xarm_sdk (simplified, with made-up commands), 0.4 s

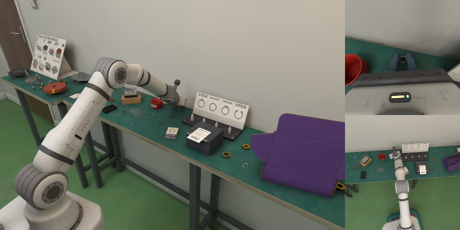R 852 -72 815, 74 9 -67, 12 -99 0, 21. Base. Camera -222 -592 1442, 77 41 -50, 45 -89 -3
arm.set_servo_cartesian([851.9, -71.7, 815.4, -179.9, -48.3, 6.7])
arm.set_gripper_position(162)
base.move(0.0, 0.0, 0.0)

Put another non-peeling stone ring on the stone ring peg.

arm.set_servo_cartesian([850.3, -71.8, 833.1, -179.4, -48.2, 7.3])
arm.set_gripper_position(142)
